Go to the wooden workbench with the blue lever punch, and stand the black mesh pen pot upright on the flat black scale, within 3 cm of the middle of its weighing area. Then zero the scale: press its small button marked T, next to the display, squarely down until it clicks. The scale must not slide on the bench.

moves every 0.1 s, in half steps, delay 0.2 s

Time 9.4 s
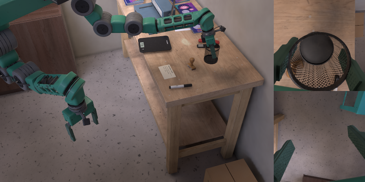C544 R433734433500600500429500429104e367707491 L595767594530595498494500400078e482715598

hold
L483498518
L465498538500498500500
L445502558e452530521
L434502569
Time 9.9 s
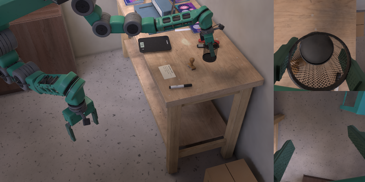C544 R433734433500600500429500429104e367707491 L593766596530595498494500400078e481715599

L428500576500498500500
L423502581500496500500
L419500583
L419500583501496503500
L421500584501496503500
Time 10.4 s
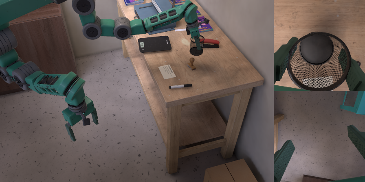C544 R433734433500600500429500429104e367707491 L575766615530595498496500400078e465724605

L422500582
L421500584500496500500
L421500584
L421500584501496503500
L421500584501496503500
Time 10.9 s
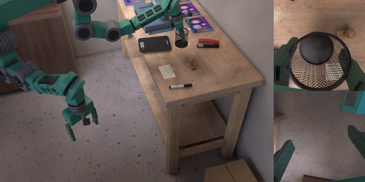C544 R433734433500600500429500429104e367707491 L554766636530595499499500400078e449730609

L419500583
L419502583500498500500
L421506584500496500500
L425516582
L433536570
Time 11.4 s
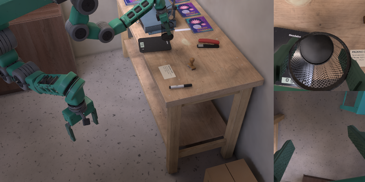C544 R433734433500600500429500429104e367707491 L533767657530595500502499400078e438733610

L447558555502498501500
L465572533
L483570518
L493560508
L498550503
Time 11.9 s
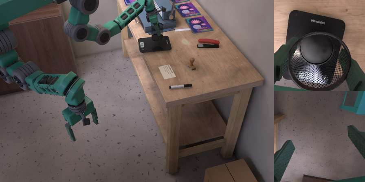C544 R433734433500600500429500429104e367707491 L520779671530596501504500400078e431736610

L500538500
L501526498
L501512498
L500504500
hold
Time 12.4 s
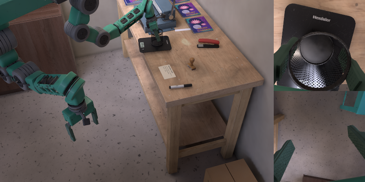C544 R433734433500600500429500429104e367707491 L519789672530595501504500400078e430739609

hold
L498504499500500500526
hold
hold
hold
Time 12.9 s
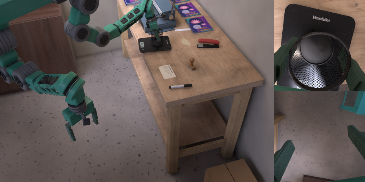C544 R433734433500600500429500429104e367707491 L520789672530596501504500400078e430739609

hold
hold
hold
hold
L500490500
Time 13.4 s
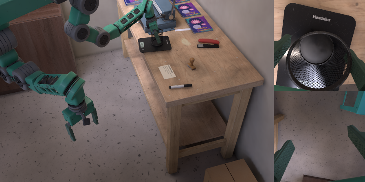C544 R433734433500600500429500429104e367707491 L519790672530596501504500400104e430740609

L498474499
L496450500
L493432501499500502500
L480424491499500506460
L455434477498498515460
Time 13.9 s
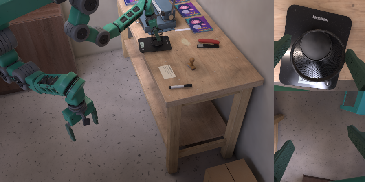C544 R433734433500600500429500429104e367707491 L519783672530595501504500400104e430739609

L433458460499498522460
L420484451499498527500
L415510448498498529460
L418532450499498527460e458488465
L433550460498500524460e462494470
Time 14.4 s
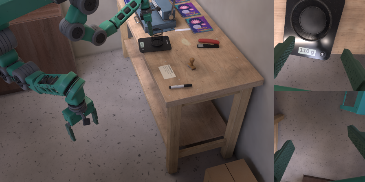C544 R433734433500600500429500429104e367707491 L504771664515599501505500400084e426734605

L454564472497500517460e475504479
L476568486499500511460e484512489
L490560492500500504460
L497550496500500500460
L500540500500500500465
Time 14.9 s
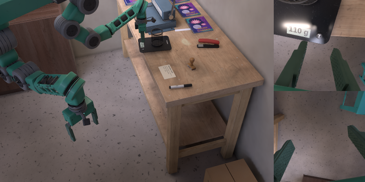C544 R433734433500600500429500429104e367707491 L492785656500600500506500400039e418734599

L499524502
L500510500
hold
hold
hold
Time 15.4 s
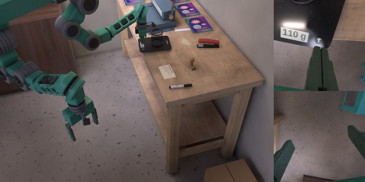C544 R433734433500600500429500429104e367707491 L492792656500600500506500400000e417736598

L500514500
L500532500
L498546499
L498546499
L498542499
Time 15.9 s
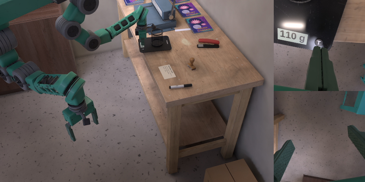C544 R433734433500600500429500429104e367707491 L491797656499600500506500400000e417737598

L500536500
L500526500
L500518500
L500510500
hold
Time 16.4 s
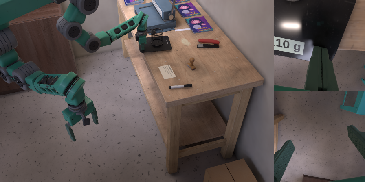C544 R433734433500600500429500429104e367707491 L491806656500600500506500400000e417740598

hold
L500490500
L498470499500500500540
L496440500500500500540
L493420501500500500540
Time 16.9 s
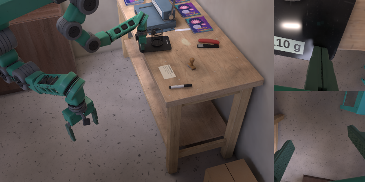C544 R433734433500600500429500429104e367707491 L491804656500600500506500400000e417740598

L486414501500500500540
L478416499500500500540
L471428498499500502540
L471438498499500502540
L473454499497500501540e493492492
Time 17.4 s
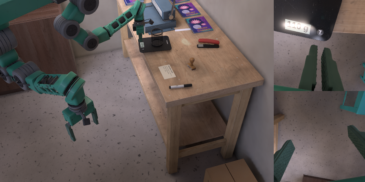C544 R433734433500600500429500429104e367707491 L488785656500600501506501400014e415736597

L478466499500500500540e496502495
L487482499500500500540e499504497
L497492498499500502540e502500501
L500500500499500502540
L500502500500500500540
